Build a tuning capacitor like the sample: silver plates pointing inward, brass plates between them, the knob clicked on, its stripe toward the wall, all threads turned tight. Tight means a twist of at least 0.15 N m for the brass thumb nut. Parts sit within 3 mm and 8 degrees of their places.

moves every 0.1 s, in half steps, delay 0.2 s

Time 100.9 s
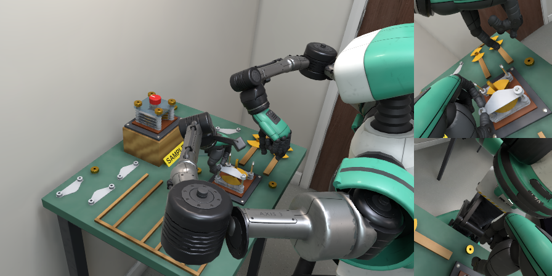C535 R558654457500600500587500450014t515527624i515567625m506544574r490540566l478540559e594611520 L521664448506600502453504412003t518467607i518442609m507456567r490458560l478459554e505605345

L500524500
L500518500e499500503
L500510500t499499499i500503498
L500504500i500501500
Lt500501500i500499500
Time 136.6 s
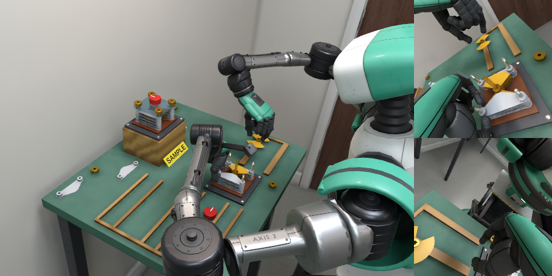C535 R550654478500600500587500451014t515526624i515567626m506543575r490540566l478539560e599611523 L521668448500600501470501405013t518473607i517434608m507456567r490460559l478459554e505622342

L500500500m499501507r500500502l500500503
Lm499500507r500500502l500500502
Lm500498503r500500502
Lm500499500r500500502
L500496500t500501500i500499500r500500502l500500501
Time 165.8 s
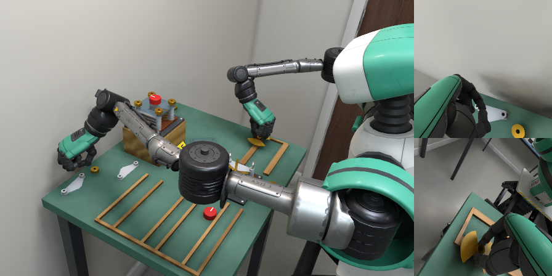C535 R558671503500600500585500448003t515535624i515560626m506544568r490540560l479539555e614614528 L427666442500600500594500535000t517461606i519449607m507457568r490459561l479460555e508617387

hold
hold
Rm500500497r499501499l500501499
hold
R499496498
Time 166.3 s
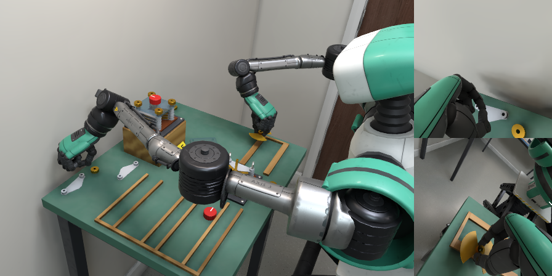C535 R559667503500600500585500448003t515534625i516560626m507544565r490541557l479541552e614613528 L427666442500600500594500535000t517461606i519449607m507457568r490459561l479460555e508617387

R496488489m500501499r500502499l500501499
R490476478
R479460456
R471448434499500498500
R463448418e442478481
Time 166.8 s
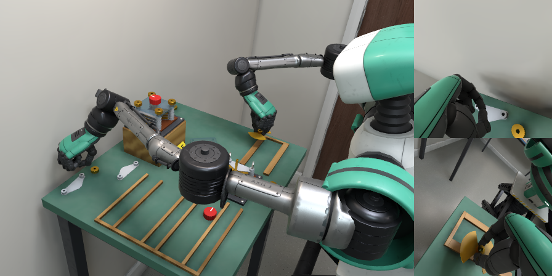C535 R556663498500600500585500448003t515534625i516560626m507545562r490543556l478542551e611612527 L427666442500600500594500535000t517461606i519449607m507457568r490459561l479460555e508617387

R458454411499498498500e433476474
R456464405e429484469
R455474402497500499500e426484462
R454486400497500499500e426490457
R455492402497500499500e429494452
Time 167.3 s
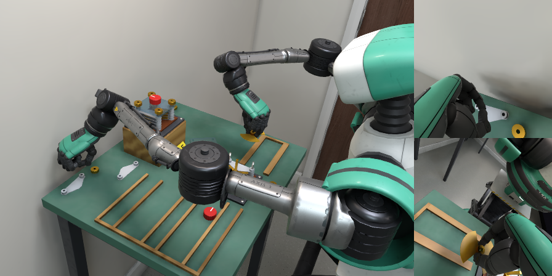C535 R545652475502600500586499449003t515534625i516560626m507545562r490543556l478542551e594607520 L427666442500600500594500535000t517461606i519449607m507457568r490459561l479460555e508617387

R460502410497500499500e435502452
R465506423e447502456
R476510447
R486508469498500501500
R495504487
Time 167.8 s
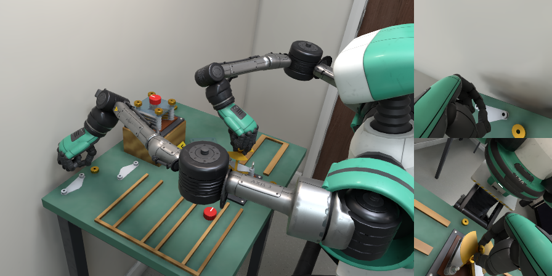C535 R535652454503600499586497449003t515534625i516560626m507545562r490543556l478542551e578607508 L427666442500600500594500535000t517461606i519449607m507457568r490459561l479460555e508617387

Rt502513496
hold
R500498500
hold
R500502500
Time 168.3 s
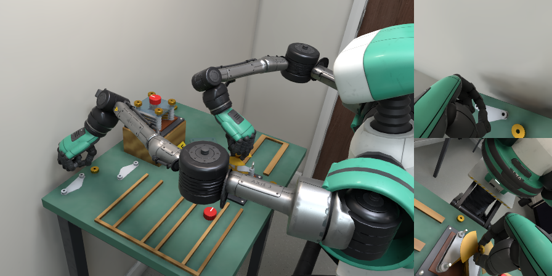C535 R534653452502600499586497449003t515534625i516560626m507545562r490543556l478542551e577607507 L427666442500600500594500535000t517461606i519449607m507457568r490459561l479460555e508617387

R500506500
R503508501498500501500
R502508499
R500508500
R500510500
R500510500
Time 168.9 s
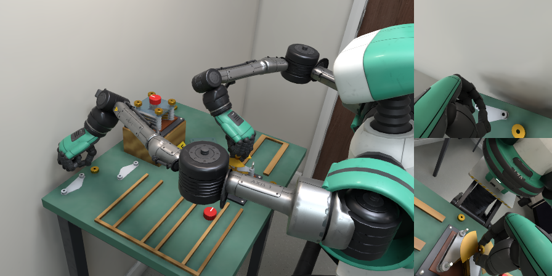C535 R534655452502600498586497449003t515534625i516560626m507545562r490543556l478542551e577609507 L427666442500600500594500535000t517461606i519449607m507457568r490459561l479460555e508617387

R502508499
hold
R500500500 Lt500499499
hold
hold
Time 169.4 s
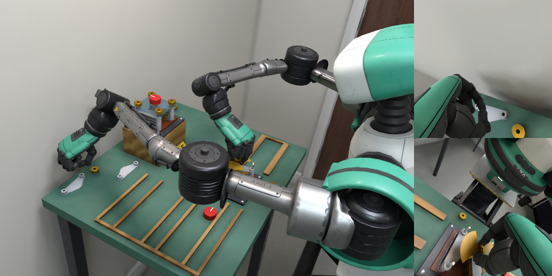C535 R534657452502600498586497449003t515535625i516560626m507545562r490543556l478542551e577610507 L427666442500600500594500535000t517461606i519449607m507457568r490459561l479460555e508617387

R502506499
R502514499
R500522500
R500526500e500506500
R500528500e500504500
R500524500
